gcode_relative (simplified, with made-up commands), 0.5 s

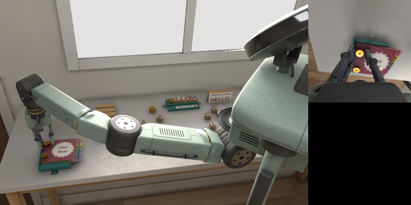R 848 268 61, 0 0 -100, -61 -80 0, 28. Base. Camera 81 703 815, 44 -68 -58, -83 -56 2

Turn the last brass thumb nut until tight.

G91 G1 X0.0 Y0.0 Z0.0 A0.0 B0.0 C-35.4 S0.0
